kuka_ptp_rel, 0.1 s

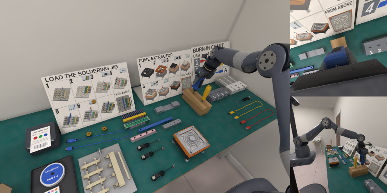R joints 24 66 42 8 59 -29, 694 -251 165, 25 1 -97, 3 -100 -1, 42. Torso joints 590. Base. Camera 196 405 701, 63 -37 -69, -43 -90 8

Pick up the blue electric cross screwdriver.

PTP_REL {A1 0.00, A2 -0.92, A3 -0.47, A4 -0.10, A5 1.38, A6 0.20}
GRIP(32.1)
